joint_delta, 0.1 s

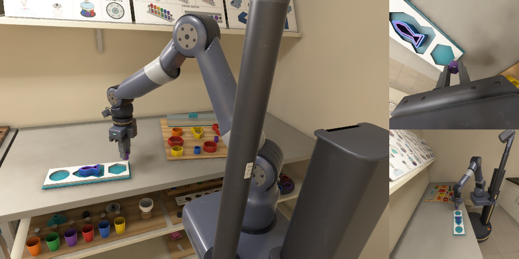R joints -39 40 83 -1 57 -12, 431 300 75, 1 -1 -100, 79 -61 1, 21. Torso joints 514. Base. Camera -360 388 558, 82 -37 -44, -38 -92 7

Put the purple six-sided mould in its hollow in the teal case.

R468529476502494512490 B500500500
